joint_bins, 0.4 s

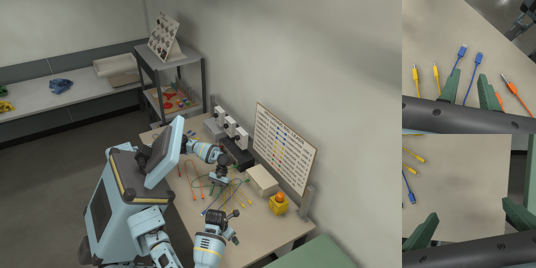R joints 125 92 -68 137 97 -89 31, 385 -372 148, 33 9 -94, 26 -97 0, 110. L joints 122 2 -86 67 127 -87 -81, 459 -104 89, -54 -36 -76, -55 83 0, 31. Torso joints 304. Base. Camera 12 -962 1310, 32 71 -63, 89 -44 -4

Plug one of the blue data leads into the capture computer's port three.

129 127 129 128 128 127 129 255 125 89 121 92 128 113 98 71 127 128 128 128
